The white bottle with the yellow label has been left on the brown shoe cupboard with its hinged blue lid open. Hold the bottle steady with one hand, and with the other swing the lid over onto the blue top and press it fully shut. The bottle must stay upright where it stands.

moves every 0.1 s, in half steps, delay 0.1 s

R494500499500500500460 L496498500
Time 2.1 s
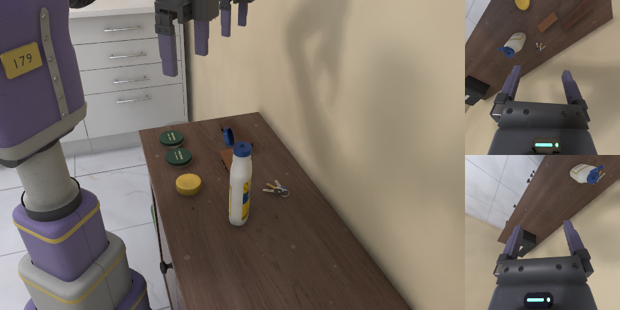C537 R485553370500600500544500590068e438516339 L501568452500600500543500590068e459534487

R493508507502502498460 L498508500498504498500
R490522519507502495460 L502522498494510497500
R484540534509504493460 L506540497491518495500
R478554548513506491461 L508556497487526492500
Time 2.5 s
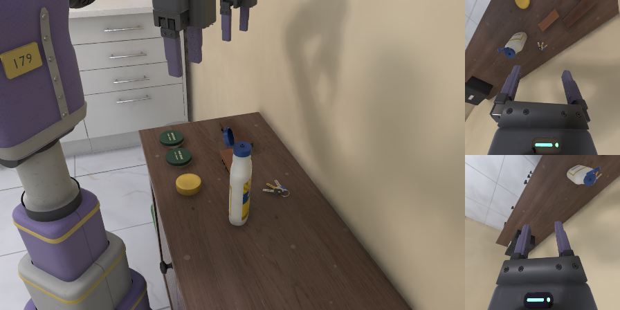C537 R483558374503600504546495589025e438519338 L503573452502600496550503586068e458537488

R475562556515508490500 L510564497485530490500
R475566558517508488500 L513566495483530490500
R477566556517508488500 L513564495483530490500
R480564554517508488500 L511564495483528490500
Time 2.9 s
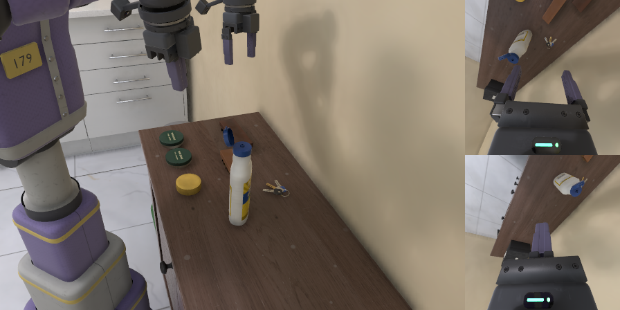C537 R479572387512598515550481585000e439526335 L506588451506598483569509572068e456541490

R482564554517508488500 L511564493483528490500
R482564554517508490500 L511564493485530490500
R484562553515508490500 L511562491485530490500
R488560551516508488500 L509560489483530490500e528496481
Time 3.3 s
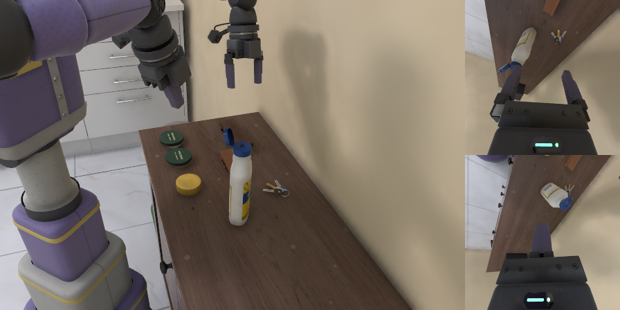C537 R477585398520595524553469579000e441532336 L509601450507596471582511556068e456542490

R491558547517508488500 L507556489483530490500
R491556543517508488500 L508554487483530490500
R495552540517508488500e508542521 L506552485483530490500e538512468
R500548538517508488500e505548523 L504548482485530492500e530532469
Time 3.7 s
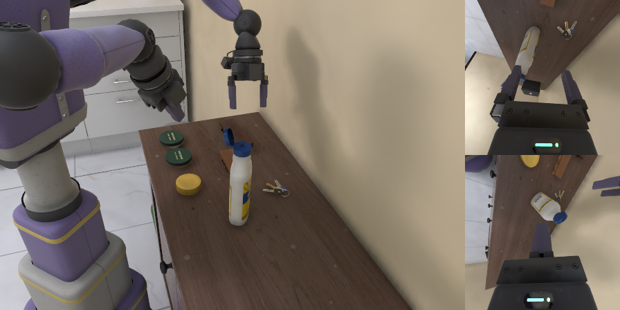C537 R476597408530589534554455571000e444541339 L511614448505591458593511534068e463541485

R502544534516508488500e500552516 L500544482485530492500
R507542529516508488500 L498542480483528490500
R514540522516508488500 L499536476483528490500
R518534516516508488500 L497532473485530490500e518550466
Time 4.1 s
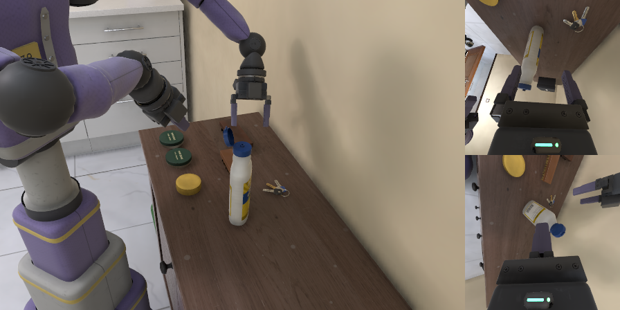C537 R478607415540582542553442562000e444552343 L512625444499585447599508512068e469548479

R521528512516508488500 L495526471485530490500
R523522507515508490500 L491522473485528490500
R522514501511506491500 L491514475487522492500
R514508498507504493500 L492506483493514495500
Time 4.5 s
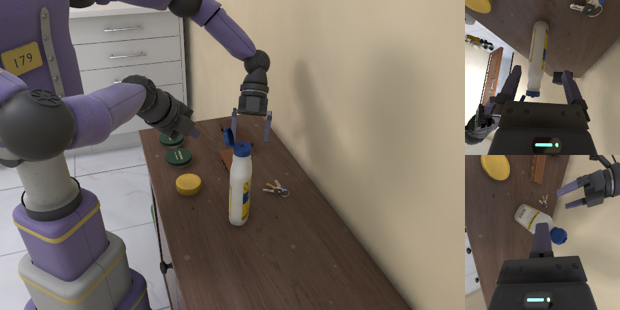C537 R484613418549573548551431551000e441563344 L512631437491577437599501488068e472559471

R506502499 L495502491496506498500
R500500498502502498500 L494498495
hold
hold
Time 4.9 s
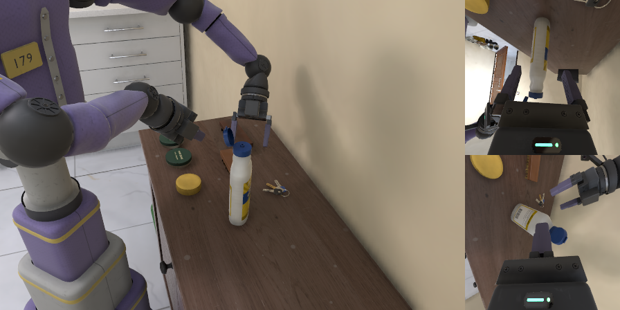C537 R485614418551571549551429549000e440565344 L512632436490576436599500485068e472560470

R496498500
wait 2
R494496499 L492494497
hold
L492496497500502500500
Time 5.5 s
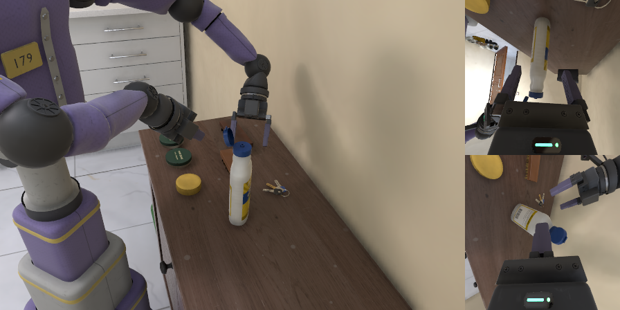C537 R485614418551571549551429549000e440564344 L511631436490576436599500485068e472559471

hold
L496496498
Le498510496
L494502485
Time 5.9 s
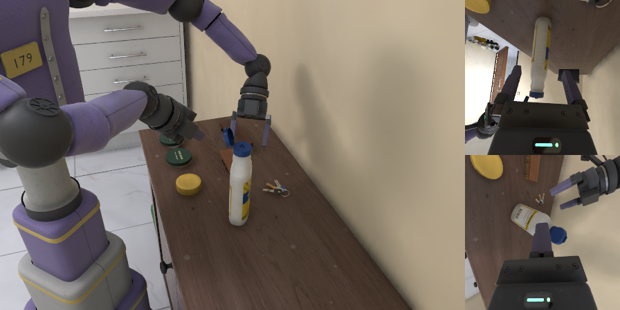C537 R485614418551571549551429549000e440564344 L511631436490576436599500484068e472560471

L489510471
L488518450e502522480
L487526436e503530472
L487526438
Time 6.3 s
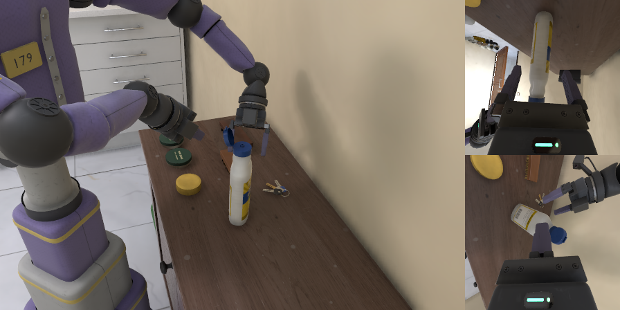C537 R485614418551571549551429549000e440564344 L510635428489576436599500484068e472562469

L488520446
L488514462500502498500
L491508477
L493502489
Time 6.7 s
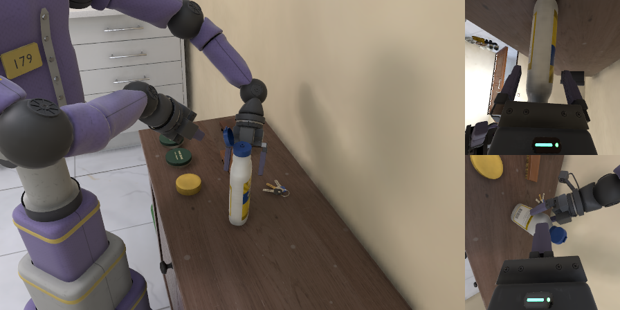C537 R485614418551571549551429549000e440565344 L508639418489576436599500483068e472566464

L494498495
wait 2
R498498498 L496498500500500500495
R500498498
R504498496
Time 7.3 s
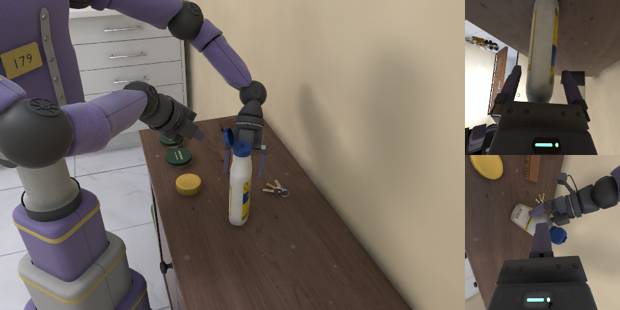C537 R485614418551571549551429549000e440564344 L508640417489576436599500483068e473567463

R508498497 L496496500502500500495
R512496497
R515496496 L496496498500500500495
R515496496
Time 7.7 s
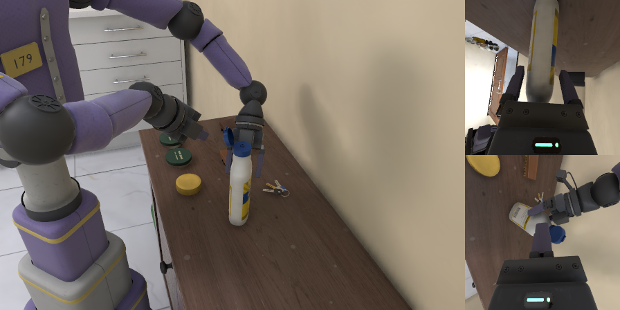C537 R487613417551571549551429549000e441563345 L508640418489577437599500483058e473567463

R515496496 L496498500500500500495
R517496496 L496498500
R517496496 L496498500500500498495
R519496496
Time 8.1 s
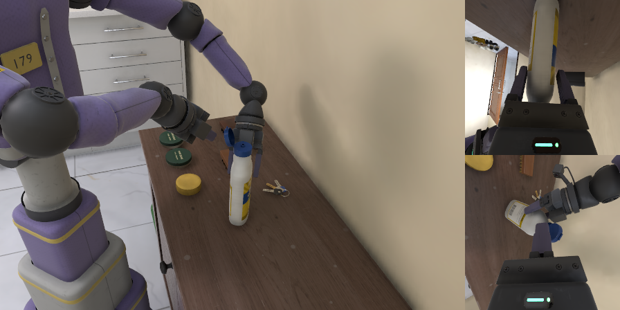C537 R492613416551571549551429549000e442561346 L508640417489577437599500483048e473567463

R519496496 L496496498500500500495
R521490496
R521484496
R521482496
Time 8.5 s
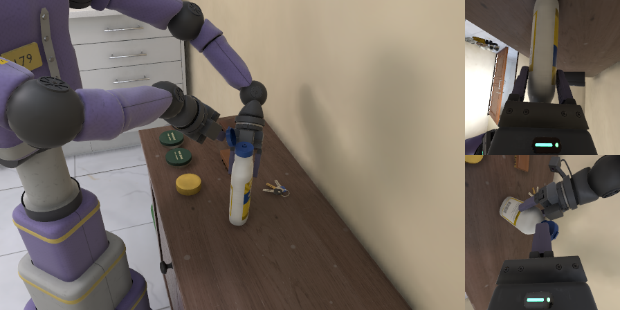C537 R497612416551571549551429549000e444559348 L508640417489577437599500483045e473567463

R520486498
R522490499
R524496499e511482527 L496496500
R524500499
